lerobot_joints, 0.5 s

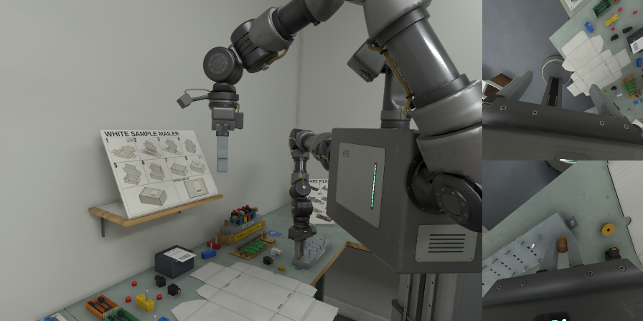R joints -9 99 -75 127 -7 -28 154, 97 -520 54, 0 0 -100, 85 52 0, 18. L joints 155 -6 -135 96 -26 59 -159, 457 9 522, 0 0 -100, 0 -100 0, 110. Torso joints 838. Camera 467 640 605, -8 -99 -12, -100 8 3
{"right_j1.pos": -8.7, "right_j2.pos": 98.8, "right_j3.pos": -75.3, "right_j4.pos": 126.7, "right_j5.pos": -6.8, "right_j6.pos": -27.6, "right_j7.pos": 154.1, "right_grip.pos": 17, "left_j1.pos": 154.7, "left_j2.pos": -6.3, "left_j3.pos": -135.3, "left_j4.pos": 95.9, "left_j5.pos": -26.4, "left_j6.pos": 58.9, "left_j7.pos": -159.5, "left_grip.pos": 100, "t1.pos": 837.9}

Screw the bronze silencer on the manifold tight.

{"right_j1.pos": -8.5, "right_j2.pos": 98.8, "right_j3.pos": -75.5, "right_j4.pos": 126.6, "right_j5.pos": -6.7, "right_j6.pos": -27.3, "right_j7.pos": 165.7, "right_grip.pos": 11, "left_j1.pos": 154.7, "left_j2.pos": -6.4, "left_j3.pos": -135.3, "left_j4.pos": 95.8, "left_j5.pos": -26.4, "left_j6.pos": 58.9, "left_j7.pos": -159.5, "left_grip.pos": 100, "t1.pos": 837.9}
